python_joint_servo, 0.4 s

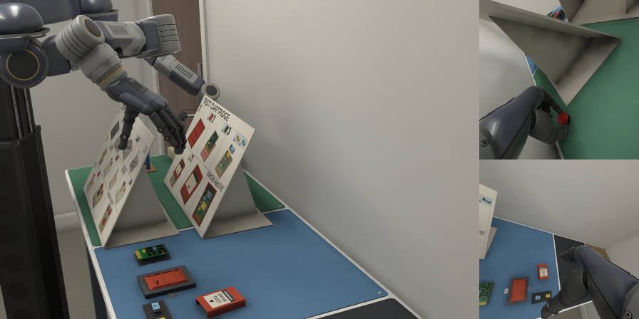R joints -28 96 77 124 -65 -101 -92, 392 -330 322, 0 0 -100, 100 0 0, 96, tips 15 -12 123, 21 106 124, 4 106 125, -13 107 122, -28 104 102. L joints 85 76 -126 79 133 -40 -111, 395 380 23, 20 6 -98, -32 95 -1, 14, tips 15 -25 125, 15 -65 126, 7 -43 74, -10 -40 66, -21 -39 60. Torso joints 649. Base. Camera 738 -1358 666, -16 93 -34, 99 15 -4
right.servo_j([-0.485, 1.676, 1.337, 2.162, -1.138, -1.756, -1.597])
right.gripper.move(0.096)
right.move_thumb(0.015, -0.012, 0.123)
right.move_index(0.021, 0.106, 0.124)
right.move_middle(0.004, 0.106, 0.125)
right.move_ring(-0.013, 0.107, 0.122)
right.move_little(-0.028, 0.104, 0.102)
left.servo_j([1.488, 1.330, -2.194, 1.384, 2.316, -0.704, -1.933])
left.gripper.move(0.014)
left.move_thumb(0.015, -0.025, 0.125)
left.move_index(0.015, -0.065, 0.126)
left.move_middle(0.007, -0.043, 0.074)
left.move_ring(-0.010, -0.040, 0.066)
left.move_little(-0.021, -0.039, 0.060)
torso.move(0.649)
base.move(0.000, 0.000, 0.000)

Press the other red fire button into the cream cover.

left.gripper.move(0.000)
left.move_thumb(0.016, -0.033, 0.123)
left.move_index(0.016, -0.057, 0.123)
left.move_middle(0.007, -0.043, 0.072)
left.move_ring(-0.010, -0.040, 0.063)
left.move_little(-0.021, -0.039, 0.058)
